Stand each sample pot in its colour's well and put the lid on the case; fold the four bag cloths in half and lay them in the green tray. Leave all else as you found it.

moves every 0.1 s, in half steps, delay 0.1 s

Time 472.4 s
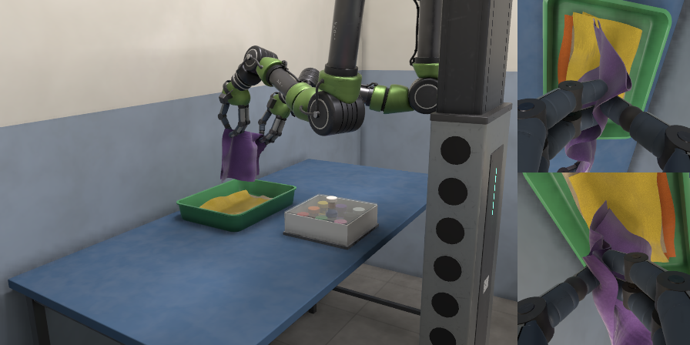C515 R502576655458590505558531425000t500491647i512508648m488505648e619541615 L478566625485598511417481553000t500506643i512494645m488494645e544540538

R501494504505488476500 L500524493498502497500
R504496505505488476500 L498524494496502498500
R502496506506488478500 L498522494
R502496506506488478500 L498518494499502498500
R501494504506488478500 L500516493499502498500
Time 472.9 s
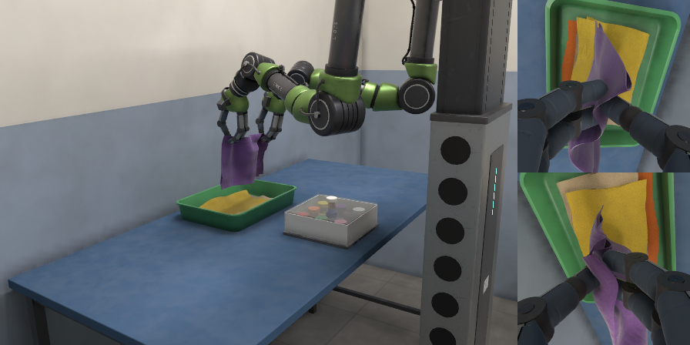C515 R503575657472596506568524431000t500491647i512508648m488505648e613541617 L478570624487599510417484554000t500506643i512494645m488494645e544540538

R502494503506488478500 L500516493498502497500
R501494504505490479500 L501514494
R502496503504492482500 L500510497
R502498503504494485500 L500508497
hold
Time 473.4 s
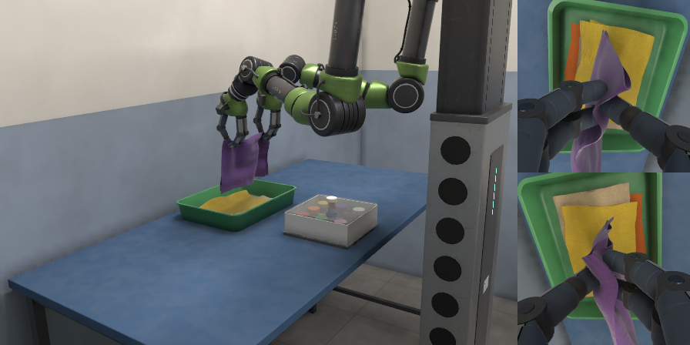C515 R503574658487599508577515438000t500491647i512508648m488505648e605540619 L477573623489599509418486555000t500506643i512494645m488494645e544540537

hold
R502500499500498500500
hold
hold
hold
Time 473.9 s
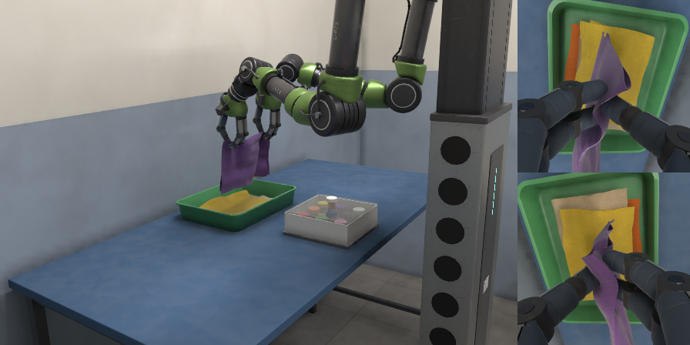C515 R503573658489599508578514439000t500491647i512508648m488505648e604540620 L477573622489599509418486555000t500506643i512494645m488494645e544540537

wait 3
R504508499499498498500 L503508498499502498500
R507516500 L504516495498502497500
R511522502498496497500 L504522492496504498500
R513524501498494497500 L504524492496504498500
R513524501499494496500 L507524492498504497500
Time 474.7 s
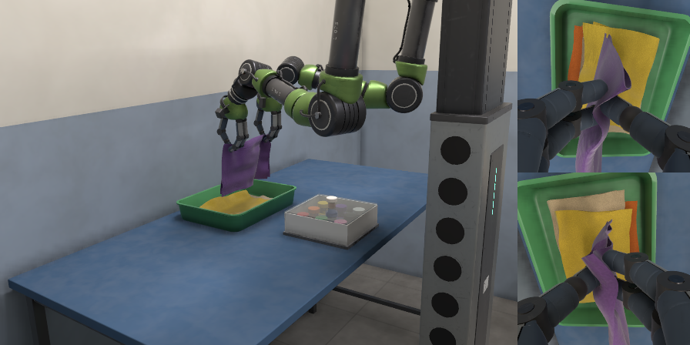C515 R504576658490599507579512440000t500491647i512508649m488505648e605540619 L478576622490599507418488557000t500506643i512494645m488494645e544540537

R510522500499494496500 L507522492498502497500
R511522502498494497500 L505522494498502497500
R511520502 L505520494498504497500
R508514501499496498500 L504514495
R504508499
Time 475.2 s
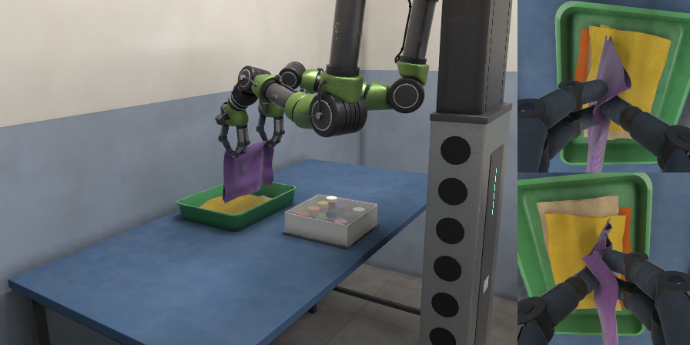C515 R507580658492600505582509443000t500491647i512508649m488505648e606540619 L479580620493600505420491559000t500506643i512494645m488494645e544540536

hold
L502502499
R502500499
hold
hold
hold
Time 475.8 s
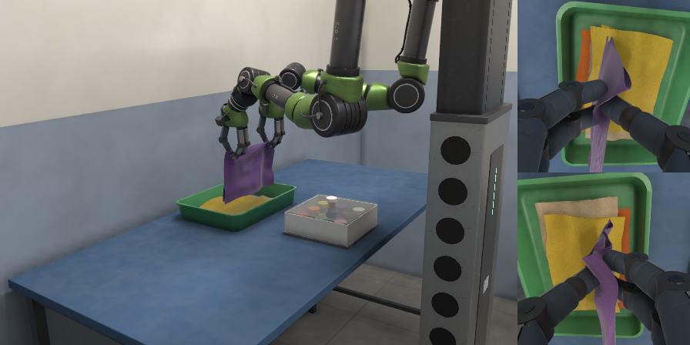C515 R507581659493600505582509444000t500491647i512508649m488505648e607540619 L479581620493600505420491559000t500506643i512494645m488494645e544540536

hold
R508510494499502498500 L505508496497502500500
R515518489498504497500 L506516495496504498500
R519524486498506497500 L510524493495504496500
R519526486498506497500 L510526493496504495500
R519526486498506497500 L510526493496506495500
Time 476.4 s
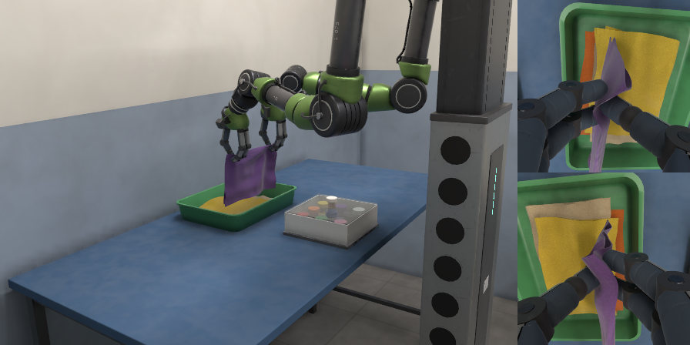C515 R509584657494600504581507442000t500491647i512508649m488505648e608541619 L480584620495600503421494561000t500506643i512494645m488494645e544540536

R519526486496504495500 L508526494496506495500
R516528488496504495500 L506528495496504495500
R513530491495502496500 L502528499496500495500
R506532495495502496500 L497526502496498495500
R502534499 L494524505
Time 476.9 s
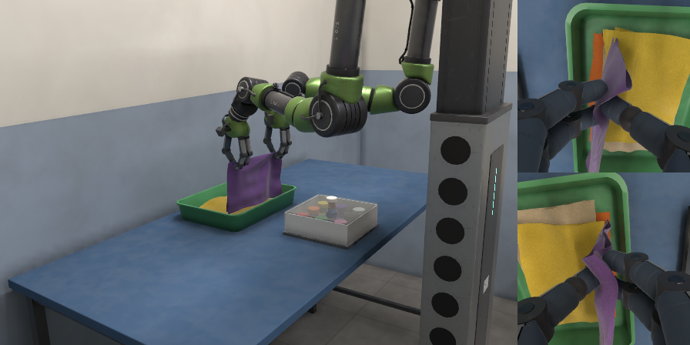C515 R513590654498600501579502439000t500491647i512508649m488505648e610541618 L481590619499600500422499563000t500506643i512494645m488494645e544540537

R495532504498500497500 L490520507499498498500
R490528507498498497500 L487518509500496500500
R484522512499496498500 L484516512500496500500
R477518517500496500500 L481514511500496500500
R476514518500496500500 L479512513500496500500
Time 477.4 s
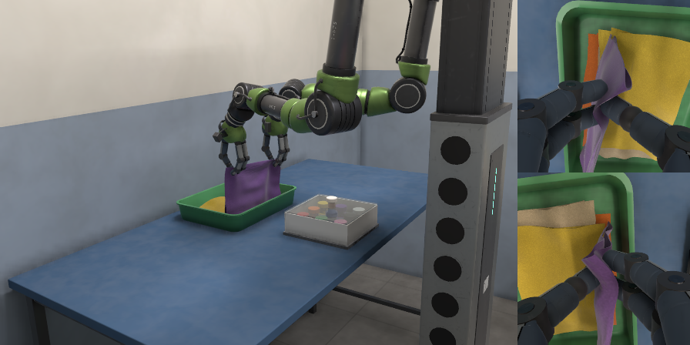C515 R510596656500600500580500440000t500491647i512508649m488505648e607541619 L478593621500600500421500561000t500506643i512494645m488494645e542540539

R474512519500496500500 L479510513500496500500
R474510519500496500500 L481510514
R474510519 L481510514
R474508519500496500500 L482512513501498502500
R474510519 L482514513
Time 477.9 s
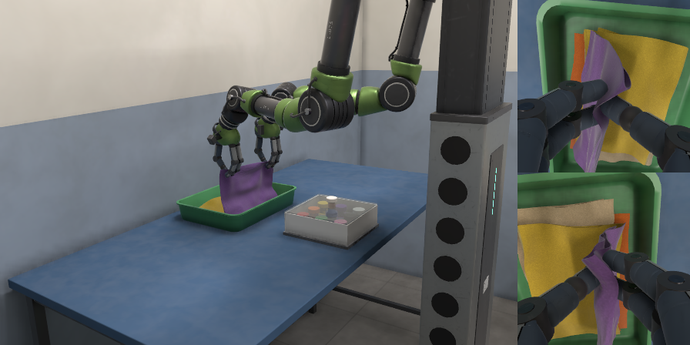C515 R504598660500600499582499442000t500491647i512508649m488505648e601540621 L474596624500600499420501560000t500506643i512494645m488494645e539539544

R474512519 L482514513
R476514518 L482516513
R477516517501498502500 L482514513
R477518517 L484516512
R477518517 L484516512
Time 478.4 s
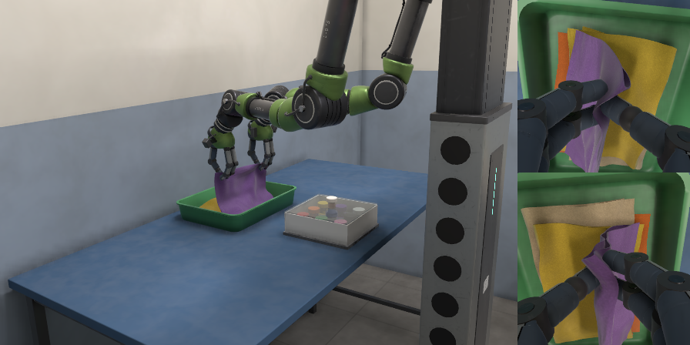C515 R499601664500600500583500444000t500491647i512508649m488505648e594538624 L469599627500600500419500559000t500506643i512494645m488494645e535538547

R477518517 L484516512
R479518515 L485516511500498500500
R482516513 L489516508
R489512508 L492510506
hold
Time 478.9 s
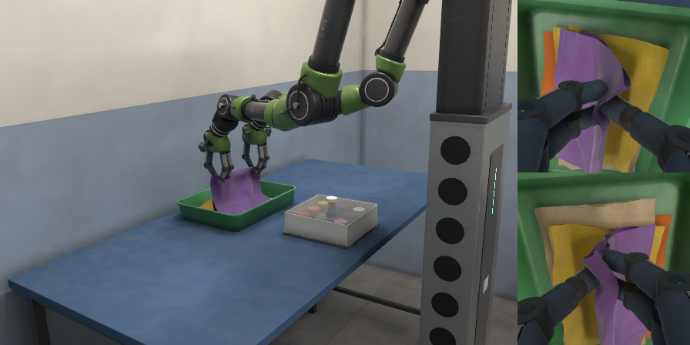C515 R494605668500600500583500444000t500491647i512508649m488505648e588536627 L466602630500600500419500558000t500506643i512494645m488494645e532536552

hold
hold
hold
hold
hold
R495506504 L495508504500502500500
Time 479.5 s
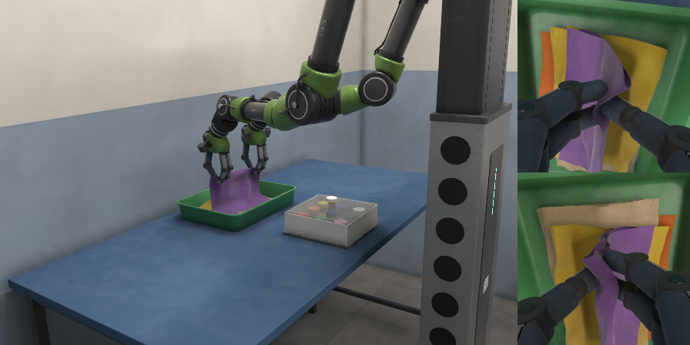C515 R493605668500600500583500444000t500491647i512508649m488505648e588536627 L465602630500600500419500558000t500506643i512494645m488494645e532536552

R489512508500502500500 L487516509
R482516513 L482522513500502500500
R481520514 L479522515500502500500
R481520514 L481524514
R482520513 L479522515
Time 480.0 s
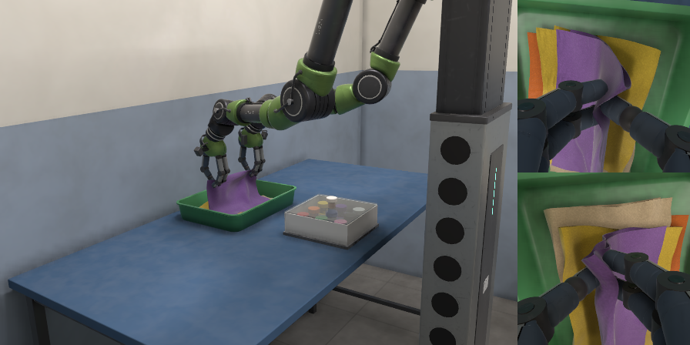C515 R490608671500600500582500443000t500491647i512508649m488505648e584534629 L462606632500600499420501559000t500506643i512494645m488494645e529534555

R484520512 L481524514501502502500
R484520512 L481524514
R482522513500502500500 L482526513
R481522514 L481526514
R483522515 L481526514
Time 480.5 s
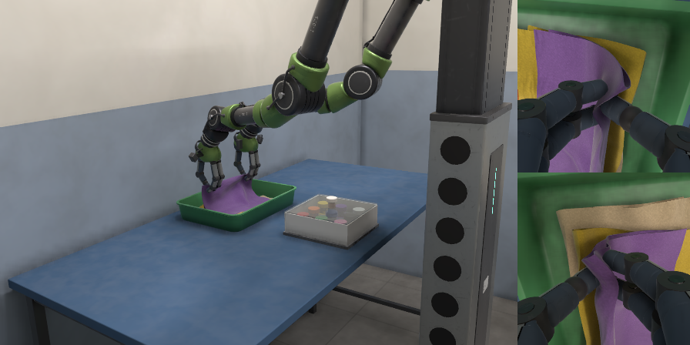C515 R486613674500600500582500443000t500491647i512508649m488505648e576530633 L457612636500600500420500560000t500506643i512494645m488494645e523530561

R482522513 L481526511
R484522512 L481524511
R485522511 L484526512500502500500
R485520511 L484524512
R487518509 L485522511
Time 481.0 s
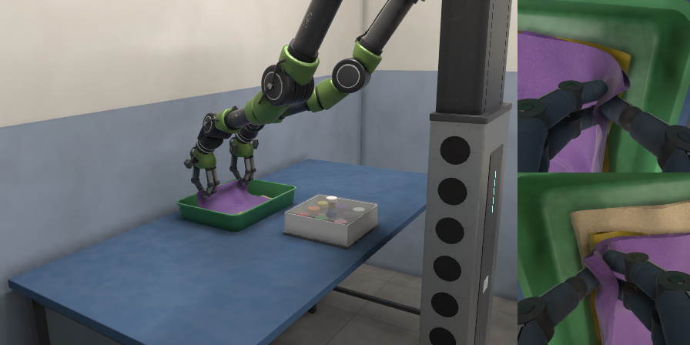C515 R482617677500600500582500443000t500491647i512508649m488505648e570527636 L453617639500600499421500561000t500506643i512494645m488494645e518526567

L490514507
hold
hold
R502500499
hold
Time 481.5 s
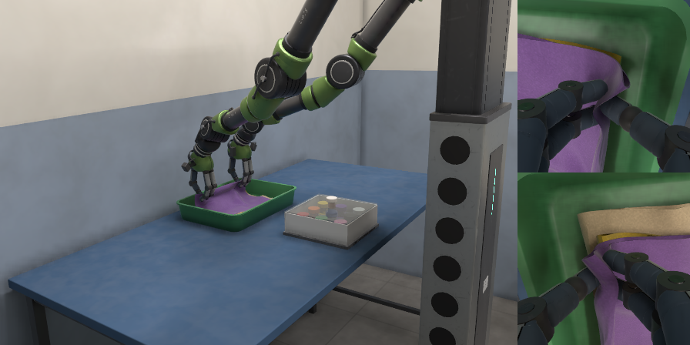C515 R481619678500600500582500443000t500491647i512508649m488505648e566524638 L451619640500600500421500561000t500506643i512494645m488494645e514522571

hold
Rt500528484i500477488m500478488 Li500514493
Rt500517490i500487492m500488493 Lt500493496i500505497m500505497
Rt500495497i500507497m500509498 Lt500511501i500488501m500488501
Rt500480499i500520498m500518498 Lt500524503i500479502m500478502
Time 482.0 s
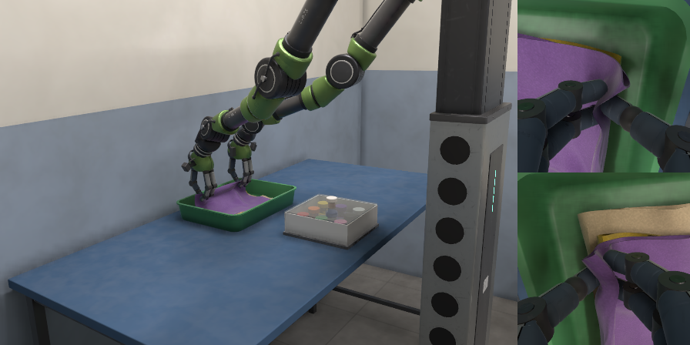C515 R480619678500600500582500443000t500491646i512508648m488506648e565524638 L451619640500600500421500561000t500507643i512494645m488494645e514522571

Rt500476500i500523499m500520499 Lt500526503i500475502m500475502
Rm500520501 Lt500517502i500483501m500484501
Rt500492500i500508500m500512500 Li500492500
Rm500506500 Lt500501500i500498500
hold
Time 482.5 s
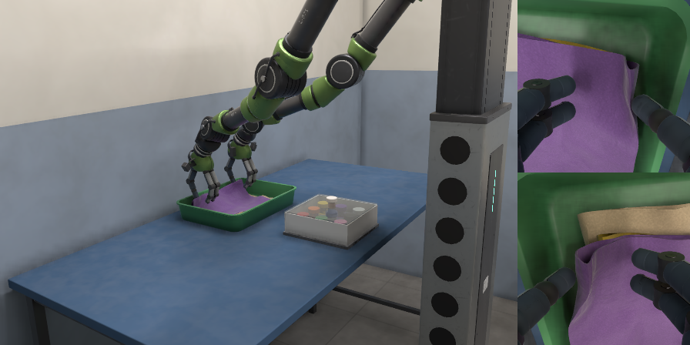C515 R481619678500600500582500443045t500468645i512530646m488530646e565524638 L452619640500600500421500561045t500532646i512469647m488469647e514522571

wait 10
L502500499
R502500499 L502498499
R502498499 L502496499
R502496499 L502496499
R502492499 L502494499
R500490500 L502492499
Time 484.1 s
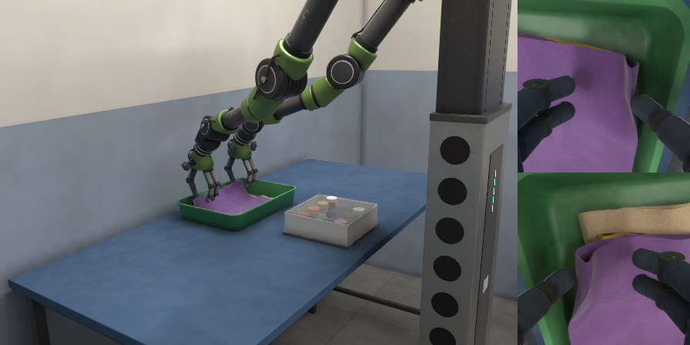C515 R481619678500600500582500443045t500468645i512531646m488530646e566524638 L451618640500600500421500561045t500531645i512469647m488469647e514522571

R500486500 L500488500
R500484500 L498482501
R500480500 L500478500
R500476500 L500474500
R502470499 L502470499
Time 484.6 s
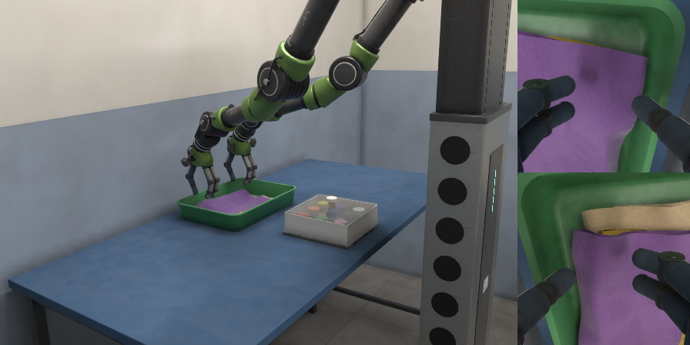C515 R480614678500600500582500443045t500468645i512531646m488530646e568525637 L451614640500600500421500561045t500531645i512469647m488469647e516524569

R503464498 L503466498
R508460494 L508462494
R511456492 L511456492
R516452488 L518452487
R521448485 L521446485
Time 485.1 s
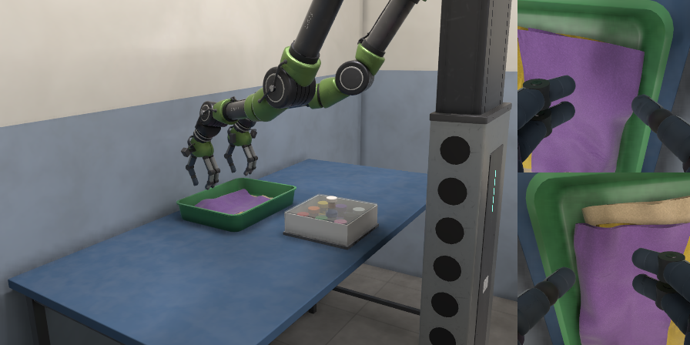C515 R482605677500600500582500443045t500468645i512531646m488531646e574529634 L453605639500600500421500561045t500531645i512469647m488469647e520528564

R527446480 L527446480
R534444475 L534446475
R539448472 L539448472
R540454470 L540452470
R537462473 L537460473
